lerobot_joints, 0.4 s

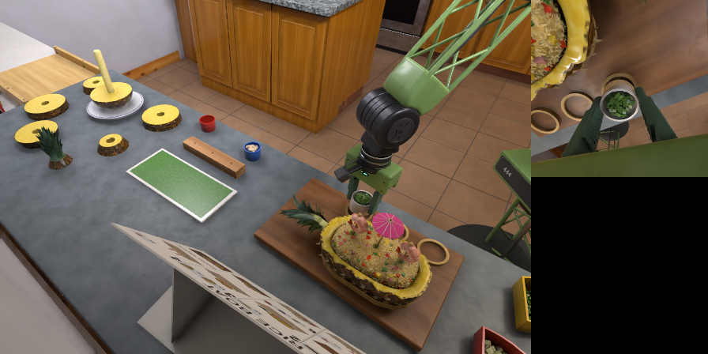R joints -12 31 112 0 37 -24, 751 147 56, 1 0 -100, 59 -81 0, 51. Torso joints 537. Base. Camera 1017 661 650, -5 -72 -69, -100 8 -1
{"j1.pos": -12.0, "j2.pos": 30.6, "j3.pos": 112.4, "j4.pos": 0.0, "j5.pos": 36.6, "j6.pos": -23.8, "grip.pos": 49, "t1.pos": 536.6, "forward.pos": 0.0, "left.pos": 0.0, "turn_left.pos": 0.0}

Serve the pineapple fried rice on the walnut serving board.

{"j1.pos": -12.0, "j2.pos": 31.7, "j3.pos": 113.0, "j4.pos": 0.0, "j5.pos": 34.9, "j6.pos": -23.8, "grip.pos": 40, "t1.pos": 536.7, "forward.pos": 0.0, "left.pos": 0.0, "turn_left.pos": 0.0}
